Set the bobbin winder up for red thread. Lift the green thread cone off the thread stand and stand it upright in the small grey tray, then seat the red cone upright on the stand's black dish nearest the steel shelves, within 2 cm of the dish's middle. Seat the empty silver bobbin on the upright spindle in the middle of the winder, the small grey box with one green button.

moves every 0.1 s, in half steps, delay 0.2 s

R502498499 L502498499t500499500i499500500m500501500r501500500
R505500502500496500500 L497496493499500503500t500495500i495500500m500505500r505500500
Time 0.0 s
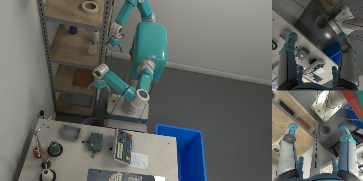C553 R517835585501600500494500400126t500427623i572500623m500572623r428500623e548738634 L498832481499600499506501600126t500573623i573500623m500427623r427500623e559790445

R512502503500490500500 L490494483495500504500
R525508506500482500500 L477492465490498511500t500495500i495500500m500505500r505500500
R537514507500472500500 L460490444483498519500t500496500i496500500m500504500r504500500
R539522508500466500500 L451488428478498524500i496500500m500504500r504500500
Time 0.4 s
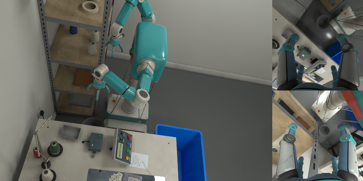C553 R518835585501600500499500400126t500427623i572500623m500572623r428500623e548738635 L496831479497600497506503600123t500568623i568500623m500432623r432500623e560790445

R532528507500464500500 L448486423476498524500t500497500
R520536506500462500500 L446486422476498524500t500497501i493500501m500507501r507500501
R510544507500462500500 L446488422476498524500t500485502i475500502m500525502r525500502
R505548506500464500500 L447488425476498524500t500497501i493500501m500507501r507500501
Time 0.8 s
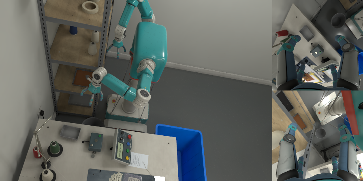C553 R526841587501600500524500403126t500427623i572500623m500572623r428500623e548738636 L485829463481596481502520598114t500564623i564500623m500436623r436500623e561789445

R503548505501464502500 L448488427478498524500t500503499i506500499m500494499r494500499
R503548505501464502500 L459490440483500519500
R504548505502464499500 L472492460487500515500
R504538505500470500500 L486494480
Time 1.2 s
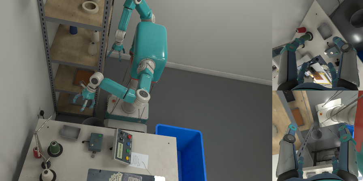C553 R527852588500600500550500414126t500427623i572500623m500572623r428500623e542742633 L473827446465587466496535593104t500561624i557500625m500443625r443500625e561790444

R503524505500480500500 L497496493497500504500
R502512504500490500500
hold
hold
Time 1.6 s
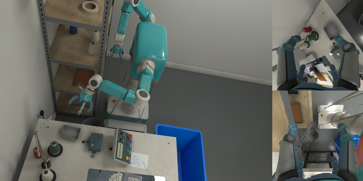C553 R527859589501600500566500425126t500427623i572500623m500572623r428500623e538746630 L471826442461584462495539592113t500564623i563500624m500437624r437500624e561790444

hold
hold
hold
R502496499 L503496501
hold
R502496499
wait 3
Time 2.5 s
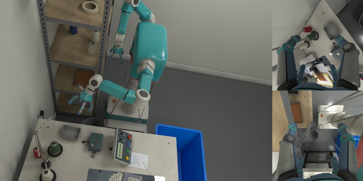C553 R527859589501600500566500425126t500427623i572500623m500572623r428500623e538746630 L471826442461584462494539592114t500564623i563500624m500437624r437500624e561790444

R501506502e503506496 L500504500e500508500
R501518502e507518492 L500518500e498522501
R502530499e511530490 L502532499e500534500
R502540499e509538487 L502542499e500542500
R500550500e507544481 L500550500e500542500
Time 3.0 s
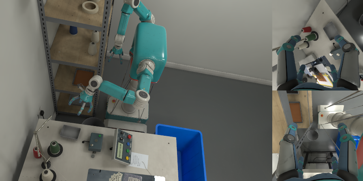C553 R527862589501600500566500425126t500427623i572500623m500572623r428500623e539748629 L471829442461584462494539592114t500564623i563500624m500437624r437500624e561792444

R500550500e505544482 L501550502e500540500
R502540499e505540491 L500540500e501536502
R503536501e505538496 L502534499e501536502
R501538502e504538494 L502534499e501536502
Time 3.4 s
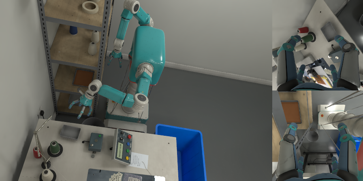C553 R527873589501600500566500425126t500427623i572500623m500572623r428500623e540757626 L471840442461584462495539592114t500564623i563500624m500437624r437500624e561801444

R500540500e505540491 L502540499e501534502
R502538499e506540493 L502540499e499534503
R502538499e505540496 L503538501e499536503
R500538500e504540494 L503538501e499534503
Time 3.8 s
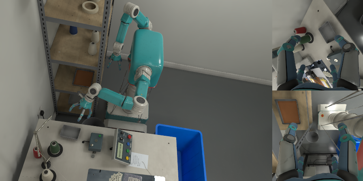C553 R527882589501600500566500425126t500427623i572500623m500572623r428500623e541765624 L471849442461584462495539592114t500564623i563500624m500437624r437500624e561808444

R500538500e505540491 L500538500e499532503
R502538499e505538491 L500538500e499530503
R502536499e506536493 L502534499e500528504
R503532501e509534496 L502530499e503524505
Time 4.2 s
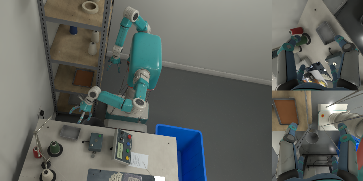C553 R527891589501600500566500425126t500427623i572500623m500572623r428500623e542774623 L471857442461584462495539592114t500564623i563500624m500437624r437500624e562816445

R503522501e513530500 L502522499e501522506
R500510500e514516498 L503510501
hold
hold
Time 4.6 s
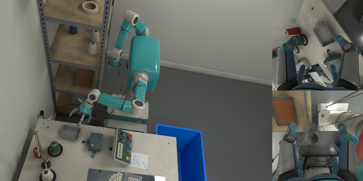C553 R527897589501600500566500425126t500427623i572500623m500572623r428500623e544781622 L471864442461584462495539592114t500564623i563500624m500437624r437500624e562821446

hold
hold
hold
hold
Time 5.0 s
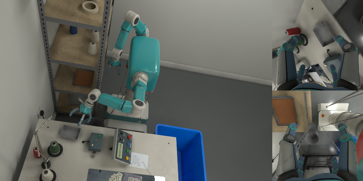C553 R527897589501600500566500425126t500427623i572500623m500572623r428500623e545781622 L471864442461584462495539592114t500564623i563500624m500437624r437500624e562821446

hold
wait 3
L499498498
L493500490497498504500
L484502476493498508500
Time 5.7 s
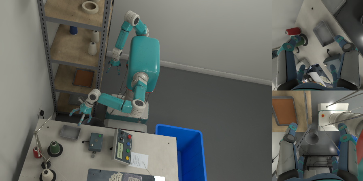C553 R527897589501600500566500425126t500427623i572500623m500572623r428500623e545782622 L471864442461584462495539592114t500564623i563500624m500437624r437500624e562822446

L471508456487498515500
L457510436481498520500
L449512424478498524500
L446514423476498524500
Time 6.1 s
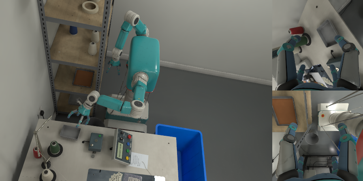C553 R527897589501600500566500425126t500427623i572500623m500572623r428500623e545782622 L467865437457579457491544590114t500564623i563500624m500437624r437500624e561824446

L446514423476498524500
L447512425478498524500
L459508440483498519500
L472506460487500515500
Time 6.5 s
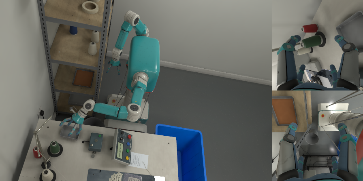C553 R527897589501600500566500425126t500427623i572500623m500572623r428500623e545782622 L455868420445562444481556581114t500564623i563500624m500437624r437500624e557833444

L486500480493500508500
L497498493
L500496500498500501500
L502498499
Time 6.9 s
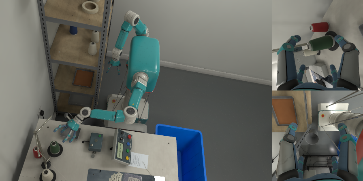C553 R527897589501600500566500425126t500427623i572500623m500572623r428500623e545782622 L448869410440551438474561575114t500564623i563500624m500437624r437500624e553840443

hold
hold
hold
L493504494
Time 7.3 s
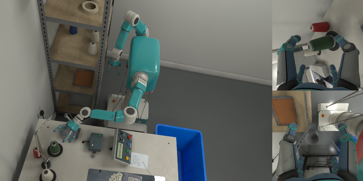C553 R527897589501600500566500425126t500427623i572500623m500572623r428500623e545782622 L448869410440550438474561575114t500564623i563500624m500437624r437500624e553841443

L482514486t500495500i497500500m500503500r503500500
L469526472i496500500m500504500r504500500
L458534462t500492500i492500500m500508500r508500500
L459534464t500490500i489500500m500511500r511500500
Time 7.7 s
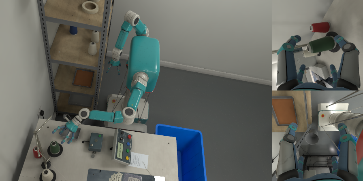C553 R527897589501600500566500425126t500427623i572500623m500572623r428500623e545782622 L446871408440550438474561575110t500562623i562500624m500438624r438500624e551843443

L466526470i489500500m500511500r511500500
L479514479t500494500i490500500m500510500r510500500
L490506487t500496500i496500500m500504500r504500500
L497502495t500495500i496500500m500504500r504500500
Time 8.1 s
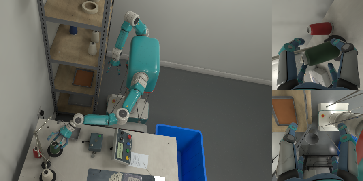C553 R527897589501600500566500425126t500427623i572500623m500572623r428500623e545782622 L437878400440550438474561575089t500551623i551500623m500449623r449500623e542852446

Lt500502500i494500499m500506499r506500499
Lt500497500i487500499m500513499r514500499
Lt500496499i486500498m500514498r515500498
Lt500488499i482500497m500518497r518500497
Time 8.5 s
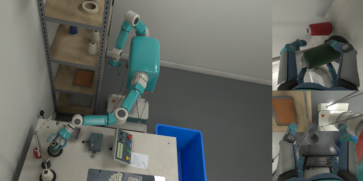C553 R527897589501600500566500425126t500427623i572500623m500572623r428500623e545782622 L436879399440550438474561575081t500549623i545500623m500455623r454500623e540854447

Lt500488499i484500497m500516497r516500497
Lm500514497
L500498500
Lt500497499i484500496
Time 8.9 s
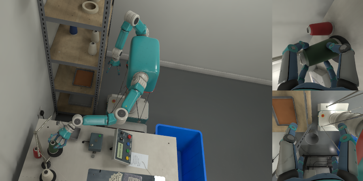C553 R527897589501600500566500425126t500427623i572500623m500572623r428500623e545782622 L437879399440550438474561575061t500539623i538500622m500465622r466500622e540854447

L500496500
L500486500
L502472499m500513497
L501446497i485500497m500512497
L500424500
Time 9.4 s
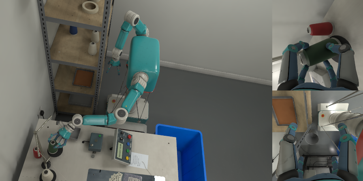C553 R527897589501600500566500425126t500427623i572500623m500572623r428500623e545782622 L436879399440550438474561575060t500538622i538500622m500465622r467500622e539853447

L500408500
L500408500i484500497
L500424500
L500444500
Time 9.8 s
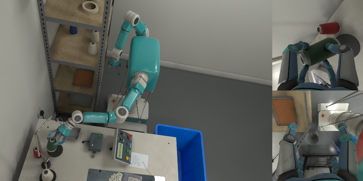C553 R527897589501600500566500425126t500427623i572500623m500572623r428500623e545782622 L436864399440550438474561575058t500536622i538500623m500466622r470500621e539848447

L502470499
L502488499r503500499
Lr503500499
hold
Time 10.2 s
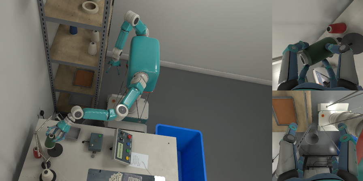C553 R527897589501600500566500425126t500427623i572500623m500572623r428500623e545782622 L436853399440550438474561575056t500536622i539500623m500466622r473500621e537844449

hold
hold
hold
hold
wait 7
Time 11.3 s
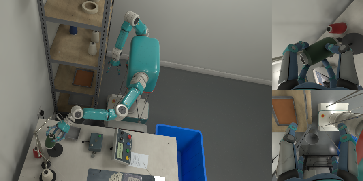C553 R527897589501600500566500425126t500427623i572500623m500572623r428500623e545782622 L436853399440550438474561575056t500536622i539500623m500466622r473500621e537844449

hold
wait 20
L505502502500502500500t500502501i486500497m500508498r501500500
L509508505498504501500t500511502i500500501m500495502r488500503
L515518508499508503500t500523502i517500501m500478502r471500503
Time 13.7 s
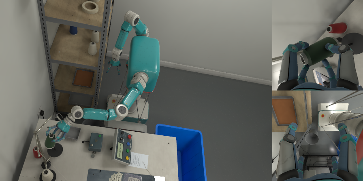C553 R527897589501600500566500425126t500427623i572500623m500572623r428500623e545782622 L436853399440550438474561575056t500536622i539500623m500466622r473500621e537844449

L519528511497512504500t500525500i524500500m500471500r465500501
L521532512497512504500i524500499m500474499r472500500
L520534515498512505500i514500498m500486498
L520534515498514505500t500503500i505500499r494500499
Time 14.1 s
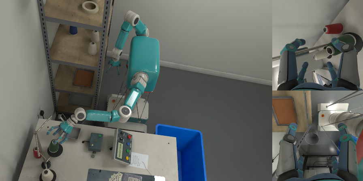C553 R527897589501600500566500425126t500427623i572500623m500572623r428500623e545782622 L439858401435548441478562575099t500558624i555500624m500446624r447500624e543844446

L520534515497514504500
L522534514497514504500
L522534514497514504500
L519528513499512503500
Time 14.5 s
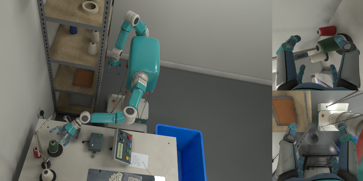C553 R527897589501600500566500425126t500427623i572500623m500572623r428500623e545782622 L443866405428544447483563576114t500564623i563500623m500437623r437500623e552841443

L513520509499508503500
L507510506
L504502503500502500500
hold
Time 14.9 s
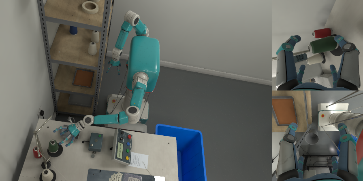C553 R527897589501600500566500425126t500427623i572500623m500572623r428500623e545782622 L446872407423542452488564576114t500564623i563500623m500437623r437500623e558837443

hold
L502498499
hold
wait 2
L492502497
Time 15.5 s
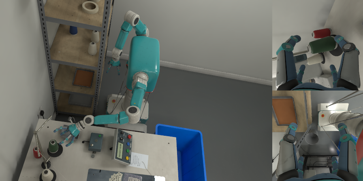C553 R527897589501600500566500425126t500427623i572500623m500572623r428500623e545782622 L446872407423542453488564576114t500564623i563500623m500437623r437500623e558837443

L481510493t500495500i496500500m500505500r504500500
L469520486i494500501m500506501r506500501
L459524479t500496500i497500500m500504500r503500500
L458524480t500491500i490500500m500510500r510500500
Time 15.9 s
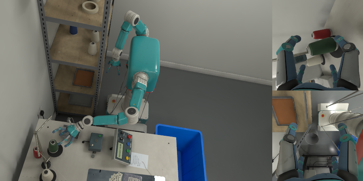C553 R527897589501600500566500425126t500427623i572500623m500572623r428500623e545782622 L443874406423542453488564576110t500561623i562500623m500438623r438500623e556840442

L463520482t500491500i489500500m500512500r511500500
L476510487t500492500i488500500m500511500r511500500
L488504493t500494500i495500500m500505500r505500500
Lt500497500i499500500m500501500r501500500
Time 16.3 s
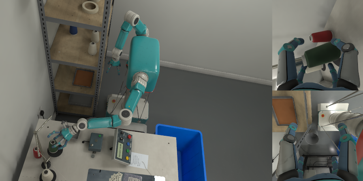C553 R527898589501600500566500425126t500427623i572500623m500572623r428500623e545782622 L435879402423542453488564576090t500552623i552500623m500449623r448500623e547850444

Lt500503500i495500500m500505500r506500500
L500498500t500500501i489500499m500512499r513500499
Lt500496500i484500498m500517498r518500498
Lt500493500i486500498m500516498r518500498
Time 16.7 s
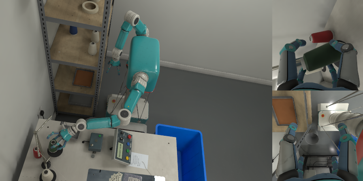C553 R527897589501600500566500425126t500427623i572500623m500572623r428500623e545782622 L434879401423542452488564576084t500550623i547500623m500452623r450500623e545852445

Lt500489499i484500497m500520497r523500497
Lt500489498m500518496r522500496
hold
L497492508r521500496
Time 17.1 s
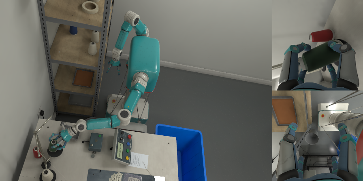C553 R527897589501600500566500425126t500427623i572500623m500572623r428500623e545782622 L435880400423543452488564576068t500543623i531500621m500461623r456500623e545852445

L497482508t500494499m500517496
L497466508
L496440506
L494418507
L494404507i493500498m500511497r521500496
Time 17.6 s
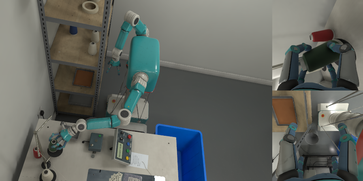C553 R527898589501600500566500425126t500427623i572500623m500572623r428500623e545782622 L435878400423543452488564576066t500541623i530500621m500462622r456500623e545851445

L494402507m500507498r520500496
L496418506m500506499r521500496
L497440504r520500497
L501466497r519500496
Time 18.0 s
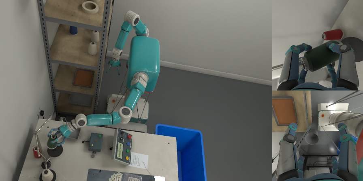C553 R527897589501600500566500425126t500427623i572500623m500572623r428500623e545782622 L434861401424543452489564576059t500540623i529500621m500468622r457500623e545844445

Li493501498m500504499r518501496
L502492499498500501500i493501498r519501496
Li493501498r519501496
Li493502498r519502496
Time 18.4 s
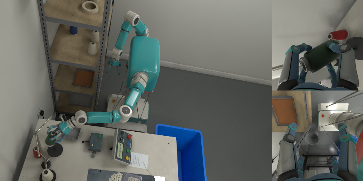C553 R527897589501600500566500425126t500427623i572500623m500572623r428500623e545782622 L434853401423543453488564576057t500541623i529500621m500470621r459500623e544842446

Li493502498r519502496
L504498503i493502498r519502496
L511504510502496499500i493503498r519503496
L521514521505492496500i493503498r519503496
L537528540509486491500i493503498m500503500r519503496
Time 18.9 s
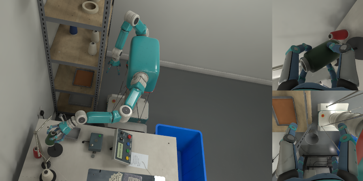C553 R527898589501600500566500425126t500427623i572500623m500572623r428500623e545782622 L434853401423542452488564576057t500541623i529500621m500470621r459500623e544842446

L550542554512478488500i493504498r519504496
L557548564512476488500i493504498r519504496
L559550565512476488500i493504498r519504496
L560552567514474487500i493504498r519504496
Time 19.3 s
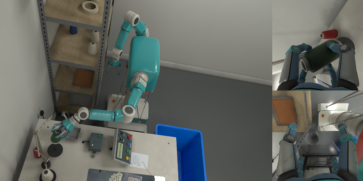C553 R527897589501600500566500425126t500427623i572500623m500572623r428500623e545782622 L441859409431549447484561578057t500541623i529500621m500470622r459500623e550839444

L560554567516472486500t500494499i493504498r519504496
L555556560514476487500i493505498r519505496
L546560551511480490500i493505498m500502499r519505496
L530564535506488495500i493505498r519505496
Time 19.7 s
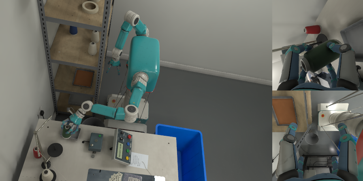C553 R527897589501600500566500425126t500427623i572500623m500572623r428500623e545782622 L454872423447560441474555579057t500541623i529500621m500470622r459500623e554836444

L514564516503494496500i493505498r519505496
L504554505i493505498r519505496
L503538501i493505498m500502500r519505496
L503522501t500493499i493505498r519505496
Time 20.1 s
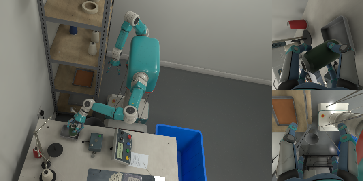C553 R527897589501600500566500425126t500427623i572500623m500572623r428500623e545782622 L461886431456566439469552579057t500541623i529500621m500470622r459500623e553839443

L502510499i493506498m500501500r519506496
Li493506498r519506496
Li493506498r518506496
L500500500i493506498r518506496
